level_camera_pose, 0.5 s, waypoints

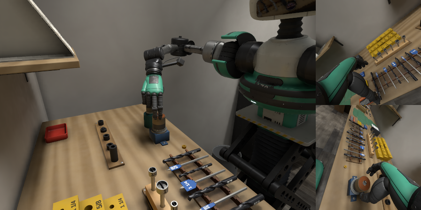R -5 270 615, 1 100 0, -5 0 -100, 62, tips 15 9 124, 23 85 126, 7 85 125, -9 40 66, -21 39 60. L 257 145 174, 0 100 0, 90 0 45, 96, tips 15 12 123, 21 -106 124, 4 -106 125, -13 -107 122, -28 -104 102. Base. Camera 1247, -1 37 93, 100 2 0
R499567404501600500495500400062t500500500i500500500m500500500r500500500l500500500 L564536294500600500590500545096t500500500i500500500m500500500r500500500l500500500 B500500500

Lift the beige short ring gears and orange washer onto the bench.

R499574404501600500495500400062
